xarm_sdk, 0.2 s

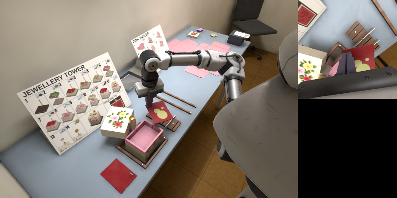R 608 106 935, -1 0 -100, -19 -98 0, 2. Base. Camera 112 413 1525, 62 -38 -69, -51 -86 1
arm.set_servo_cartesian([607.6, 105.7, 935.4, -180.0, 0.7, -10.8])
arm.set_gripper_position(13)
base.move(0.0, 0.0, 0.0)

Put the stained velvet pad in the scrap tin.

arm.set_servo_cartesian([628.6, 88.1, 934.4, -179.7, 0.5, 9.5])
arm.set_gripper_position(2)
base.move(-0.1, -0.2, 0.0)
